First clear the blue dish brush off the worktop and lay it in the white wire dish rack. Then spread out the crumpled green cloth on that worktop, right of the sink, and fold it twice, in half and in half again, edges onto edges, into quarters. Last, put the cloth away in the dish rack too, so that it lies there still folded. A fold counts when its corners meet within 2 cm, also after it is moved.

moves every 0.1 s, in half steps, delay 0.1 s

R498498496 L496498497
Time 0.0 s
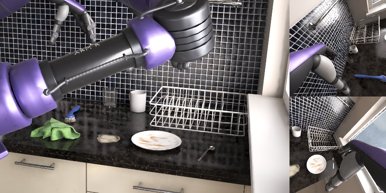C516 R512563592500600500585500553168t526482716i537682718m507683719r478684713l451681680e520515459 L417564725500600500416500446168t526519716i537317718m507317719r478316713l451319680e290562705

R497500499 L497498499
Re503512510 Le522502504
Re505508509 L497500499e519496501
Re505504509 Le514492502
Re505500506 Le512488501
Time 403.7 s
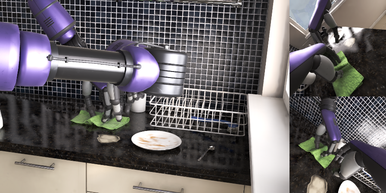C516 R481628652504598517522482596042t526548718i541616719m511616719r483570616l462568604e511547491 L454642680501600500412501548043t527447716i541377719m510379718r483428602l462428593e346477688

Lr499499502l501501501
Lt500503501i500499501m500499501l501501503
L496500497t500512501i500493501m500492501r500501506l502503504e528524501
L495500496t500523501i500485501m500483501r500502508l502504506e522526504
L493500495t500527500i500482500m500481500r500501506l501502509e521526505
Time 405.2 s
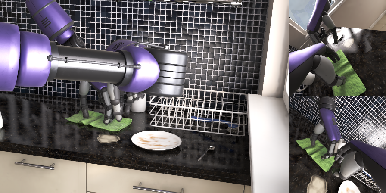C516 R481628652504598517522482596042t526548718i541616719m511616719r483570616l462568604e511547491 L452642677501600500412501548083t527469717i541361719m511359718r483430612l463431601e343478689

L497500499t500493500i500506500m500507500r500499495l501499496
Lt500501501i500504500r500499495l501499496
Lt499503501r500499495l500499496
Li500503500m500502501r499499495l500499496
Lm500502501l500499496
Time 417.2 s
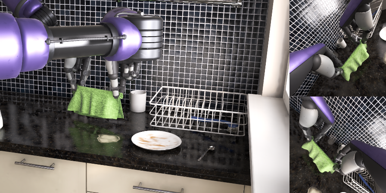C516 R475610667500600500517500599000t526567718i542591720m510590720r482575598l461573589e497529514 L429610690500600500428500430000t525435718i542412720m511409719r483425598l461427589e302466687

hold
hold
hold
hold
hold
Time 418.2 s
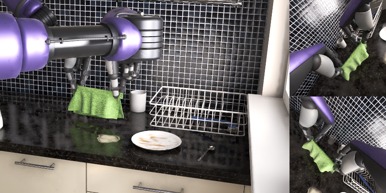C516 R475610667500600500517500599000t526567718i542591720m510590720r482575598l461573589e497529514 L429610690500600500428500430000t525435718i542412720m511409719r483425598l461427589e302466687

hold
hold
hold
hold
hold
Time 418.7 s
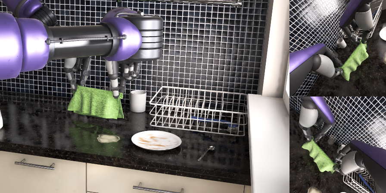C516 R475610667500600500517500599000t526567718i542591720m510590720r482575598l461573589e497529514 L429610690500600500428500430000t525435718i542412720m511409719r483425598l461427589e302466687

hold
hold
hold
hold
hold
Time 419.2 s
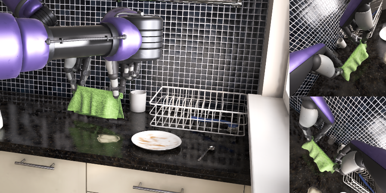C516 R475610667500600500517500599000t526567718i542591720m510590720r482575598l461573589e497529514 L429610690500600500428500430000t525435718i542412720m511409719r483425598l461427589e302466687

hold
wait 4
R505498518502500499500 L499496521502500499500e536498499
R509496538504500498500 L503496541504500498500
R511496551505500497500 L505496556505500497500
R512494557507502496500 L505496561507500496500
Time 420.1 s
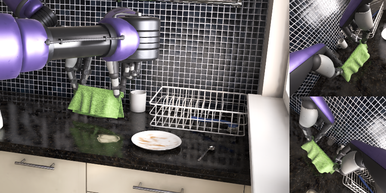C516 R476609673500600501516499599000t526567718i542591720m510590720r482575598l461573589e492530519 L430609696501600501428502430000t525435718i542412720m511409719r483425598l461427589e302466688

R517494554508502494500 L509494561507500496500
R521494552510502493500 L514494558507498496500
R525496552512502494500 L520498555509498495500
R527500547512500494500 L520502551509500495500
R517512525512500494500 L510512533511500494500
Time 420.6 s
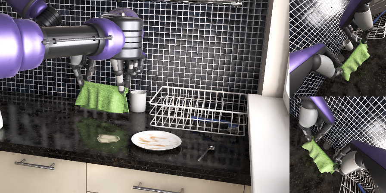C516 R481609689503600506516494598000t526567718i542591720m510590720r482575598l461573589e480532529 L435609712504600507429507430000t525435718i542412720m511409719r483425598l461427589e303469689

R505524502512502494500 L500520509511500494500
R496528484512502494500 L488526486509500495500
R492524472509502495500e525536475 L484524474507500496500
R487520466505500497500 L480522470505500497500
R485518463 L479520468504500498500e530518509
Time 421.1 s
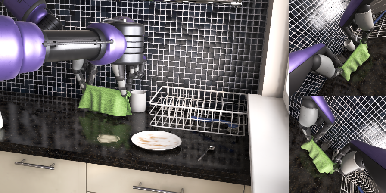C516 R481615688507599514517485597000t526567718i542591720m510590720r482575598l461573589e488536522 L435615711507599513429514431000t525435718i542412720m511409719r483425598l461427589e302477693

R487518462 L478520466
R485518463 L480518465
R487518466 L482516469
R489514470 L482516473
R494508480 L485510485
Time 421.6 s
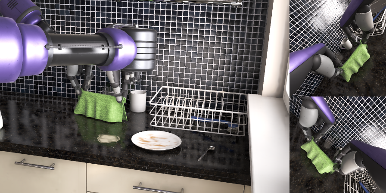C516 R477619680508598516516483597000t526567718i542591720m510590720r482575598l461573589e494538516 L431619703508599515429516431000t525435718i542412720m511409719r483425598l461427589e301480695

L493504495
hold
R503500496
hold
hold
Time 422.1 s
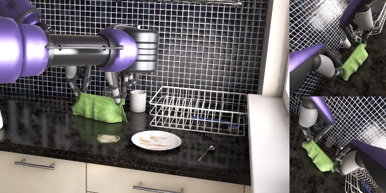C516 R476620679507599514516485598000t526567718i542591720m510590720r482575598l461573589e494538516 L430620701507599514429515431000t525435718i542412720m511409719r483425598l461427589e301480695

hold
hold
R497498486 L490498489
R491496475 L484496479
R489496470 L482498473
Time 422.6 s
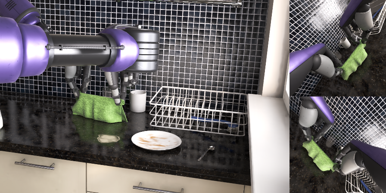C516 R475620676507599514516485597000t526567718i542591720m510590720r482575598l461573589e496537514 L429620699507599514429515431000t525435718i542412720m511409719r483425598l461427589e301481695

R489500470e507532487 L482500473
R489506474e503544489 L484506479
R492510477e499542494 L486506482
L490504489
R499500494
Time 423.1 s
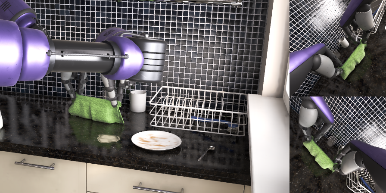C516 R472621671507599515516484597000t526567718i542591720m510590720r482575598l461573589e499543510 L426621694508599514429516431000t525435718i542412720m511409719r483425598l461427589e300482695

hold
hold
L496498500
hold
R499500494 L495500498
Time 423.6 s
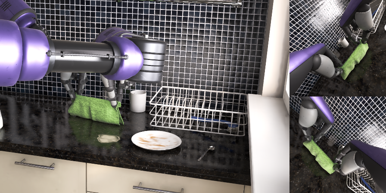C516 R472621671507599514516485598000t526567718i542591720m510590720r482575598l461573589e499543510 L426621694507599514429515431000t525435718i542412720m511409719r483425598l461427589e300481695

R495508487 L490508489
R492516477 L484514479
R489518470 L482518473
R488518468 L482518473
R489520470 L483520473
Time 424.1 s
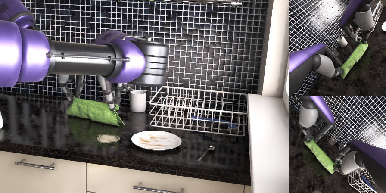C516 R470624666507599515516484597000t526567718i542591720m510590720r482575598l461573589e501545506 L423624689508599514429515431000t525435718i542412720m511409719r483425598l461427589e301484696

R490522472 L483522473498500501500e545504504
R490522472494500501500 L484522474496500502500e542504503
R490522472 L483520475
R491522473495500503500 L483520475496500505500
R491522473493500504500 L484522474495502503500
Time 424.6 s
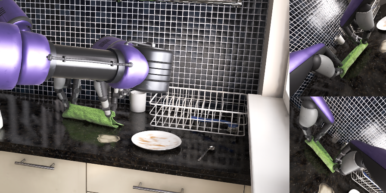C516 R466630659506599514517486598000t526567718i542591720m510590720r482575598l461573589e504548503 L420630682507599512429513430000t525435718i542412720m511409719r483425598l461427589e305487697

R491520475492500502500 L486520478495502503500
R493518479494500501500 L486518482
L490510489496500502500
R502504495
hold
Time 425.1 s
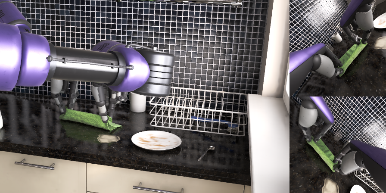C516 R464633655505599511517489598000t526567718i542591720m510590720r482575598l461573589e504549502 L418633678505599509429510430000t525435718i542412720m511409719r483425598l461427589e305489698

hold
R502480499 L495480503
R502460499 L496460505
R501444502 L496446505
R502444504 L496446505e507456483
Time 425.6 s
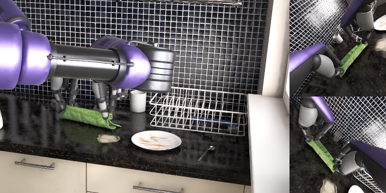C516 R464627655505599510517489598000t526567718i542591720m510590720r482575598l461573589e505545502 L418627678506599509429510430000t525435718i542412720m511409719r483425598l461427589e300485696

R507446510 L501446511e511456483
R510446515 L505446518503500501500e511458483
R514444522 L507446526e516464483
R514448527501500497500 L510450531503500501500
R519456537504500498500 L516458539503500501500
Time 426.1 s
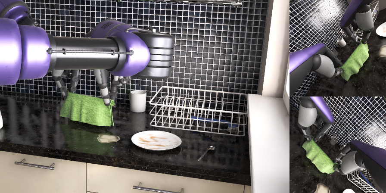C516 R466613660505599510516490598000t526567718i542591720m510590720r482575598l461573589e503537506 L420613683506599510429511431000t525435718i542412720m511409719r483425598l461427589e294476692

R526468545504500498500 L519470549504500500500
R529482550504500498500 L522482554
R530490552505502497500 L522492556504500500500
R530494552507502496500 L522496556504500498500
R530496552 L524496555505500497500
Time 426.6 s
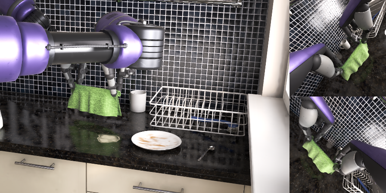C516 R473608674505599510516489598000t526567718i542591720m510590720r482575598l461573589e496534514 L427609697505599511429512431000t525435718i542412720m511409719r483425598l461427589e295473691

R530498552509502495500e464526535 L522498556
R530498552e460528537 L522500556504500495500
R530498550509502495500 L522498556506500495500e547506507
R530496552 L522496556e553506506
R529496550 L522496556505498497500e552508509
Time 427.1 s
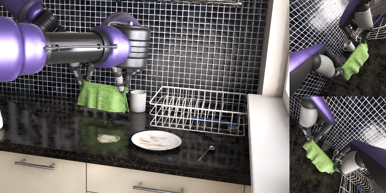C516 R481608689506599513516487598000t526567718i542591720m510590720r482575598l461573589e485536524 L435608712507599514429514432000t525435718i542412720m511409719r483425598l461427589e299473691

R529498550509502495500 L522500554505498497500e554512508
R528498549 L522500554e552514509
R527500542508502494500 L519502549505500497500e550516510
R518508527 L514508536506500495500e549520511
R507522510e462516522 L505524518e546526514
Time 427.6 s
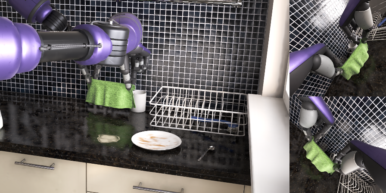C516 R487609702506599514515485598000t526567718i542591720m510590720r482575598l461573589e470537536 L441610726507599515429516431000t525434718i542412720m511409719r483425598l461427589e305474692

R503530494e488516506 L497532499e539536518
R499528485e499520498 L492528489
R491522475 L485526481
R489518470 L482522473
R487512466 L480518470500500500500
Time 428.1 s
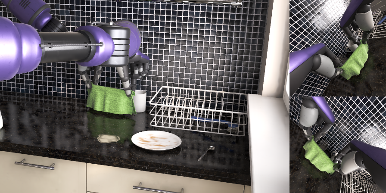C516 R486617700509598517516481597000t526567718i542591720m510590720r482575598l461573589e476538531 L440617723509598517430518431000t525434718i542412720m511409719r483425598l461427589e305480695

R488512464498500501500 L482514469
R487506462496500502500 L481512467
R485504463 L479510464497502504500
R484502461495500503500 L477508465
R484504461 L477506465496500502500
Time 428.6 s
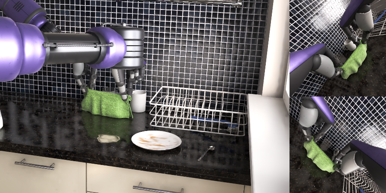C516 R481620691509598518517481597000t526567718i542591720m510590720r482575598l461573589e486537524 L435620714509598517429518432000t525434718i542412720m511409719r483425598l461427589e302482696

R484502461 L477504465496500502500
R486502460494498501500 L478504466497500504500
R485502463492498502500e503528494 L481504467
R490504467e500544496 L482504471497500504500
R493504479e494538501 L486504482
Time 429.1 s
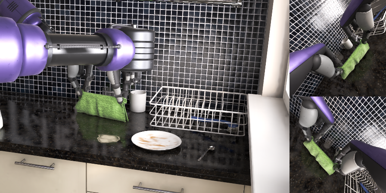C516 R477620682508598516516483597000t526567718i542591720m510590720r482575598l461573589e493540517 L431621705508599515430516431000t525434718i542412720m511409719r483425598l461427589e300483696

hold
L496500500
R501500497
hold
hold
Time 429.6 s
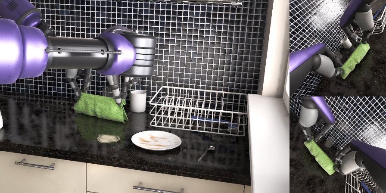C516 R477621681507599514516485597000t526567718i542591720m510590720r482575598l461573589e492541517 L430621704507599514429515431000t525434718i542412720m511409719r483425598l461427589e300483696

hold
hold
R497504486502500499500 L488506486502502499500
R491510475504500498500 L482512471
R489514470505500497500 L478514462504500498500
R489514470503500496500 L479514464
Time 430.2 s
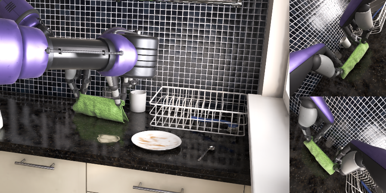C516 R475622678508598517516482597000t526567718i542591720m510590720r482575598l461573589e496543513 L429622700508599515429516431000t525434718i542412720m511409719r483425598l461427589e299485697

R489518470501500497500 L477518465504500500500e541508506
R487518471502500499500 L477520465e541506506
R489518470502500499500 L478518462503500501500e539510506
R489516470 L478516462502500499500e541510506
R486518469499500498500 L479516464503502501500e541508506
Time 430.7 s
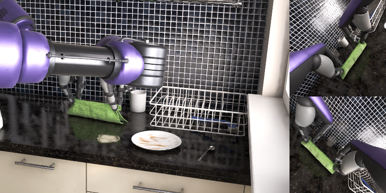C516 R472626671510597522516477596000t526567718i542591720m510590720r482575598l461573589e501547507 L424626691510598519430520431000t525434718i542412720m511409720r483425598l461427589e302489698

R487516471 L479518464503502501500e546510505
R488520468 L479518464
R490516469497500499500 L480516465
R489516470 L480516465
R489514474 L482514469
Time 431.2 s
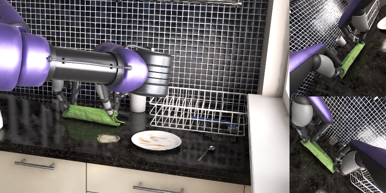C516 R468630664511597523516475596000t526567718i542591720m510590720r482575598l461573589e504551502 L420630682511597521430522432000t525434718i542411720m511409720r483425598l461427589e306493699

R495510482 L486510482
hold
hold
hold
R504480498492500502500 L497480504495500503500
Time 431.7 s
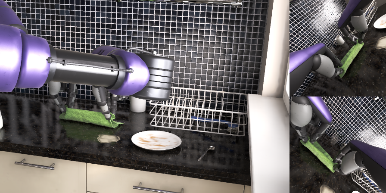C516 R467632661511597522516476596000t526567718i542591720m510590720r482575598l461573589e504552501 L418632678511597520430522432000t525434718i542411720m511409720r483425598l461427589e307494700

R503460496487500505500 L500460509489500506500
R503442496483500507500 L499446512487500509500
R499442494483500507500 L497442508487500509500e486440478
R499442489486500507500 L499442503488500506500e491444478
R495446482488500506500 L496446500489500506500e498450479
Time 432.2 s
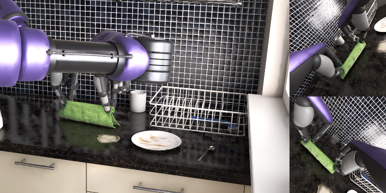C516 R466621660505599511516489598000t526567718i542591720m510590720r482575598l461573589e503538505 L418621679505599510429510431000t525434718i542412720m511409719r483425598l461427589e295483695

R493448479488500504500 L493448495489500506500
R491452478488500504500 L491450491490500507500
R493470483488500504500 L492470493490500507500
R499494489487500505500 L497492499487500509500
R504516498489502506500 L500516509485500510500
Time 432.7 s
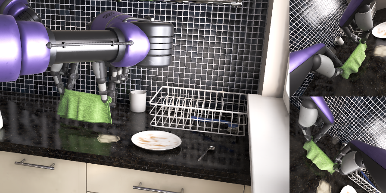C516 R463611654500600501517499599000t526567718i542591720m510590720r482575598l461573589e503531507 L417611677500600498428498430000t525435718i542412720m511409719r483425598l461427589e291474690

R506526508491502505500 L504526516484500508500
R510528515493500504500 L505528522485500506500
R512522523494500501500 L508522528487500505500m499511495
R516516526496500500500 L510518533487500505500
R518514529 L512514536489498506500
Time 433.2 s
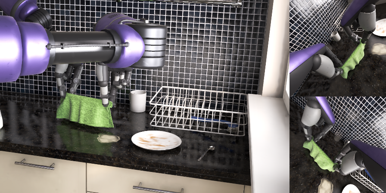C516 R465617658496600492516508598000t526567718i542591720m510590720r482575598l461573589e497534513 L419618681491598483429482432000t525435718i542412720m511410719r483425598l461427589e297472690

R520510530500502500500 L515512537489498506500
R519508533 L516508539490500503500
R519508533 L514510540490500503500
R517512532 L514514540492498502500
R518514531 L513516538495498503500
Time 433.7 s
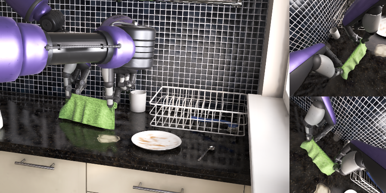C516 R470621667495599490517511598000t526567718i542591720m510590720r482575598l461573589e489536521 L423621690485594471431469435000t525435718i542412720m511410719r483425598l461427589e304474692

R519516528 L512516536496500502500
R518516529505500497500 L514516536497500499500
R518516529506500495500 L511518535497498499500
R517516527506500495500 L511518535497498499500
R516516526506502495500 L513518534498500501500
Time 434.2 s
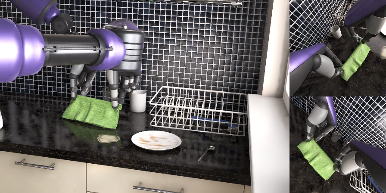C516 R474625676495600491516509598000t526567718i542591720m510590720r482575598l461573589e482540527 L428625699483592465432463437000t525435718i542412720m511410719r483425598l461427589e310481695

R515516524507502496500 L511518530500500500500
R515514519507502496500 L508516528500500500500
R510506511 L501510515
L498502505
R502496495503500496500
